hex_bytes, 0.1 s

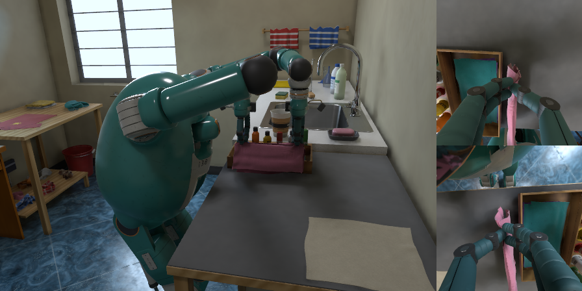R 69 397 1123, -1 100 0, 25 0 97, 0, tips 0 -13 143, 12 -3 145, -12 -1 143. L 251 393 1084, 1 100 1, -24 1 -97, 0, tips 0 10 145, 12 -2 146, -12 -3 146. Base. Camera 524, -1 35 94, 100 4 0

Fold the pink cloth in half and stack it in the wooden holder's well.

809829822800800800FFF8008008008008008008008008007FC7D8823800800800FFC800800800800800800800800800800800800
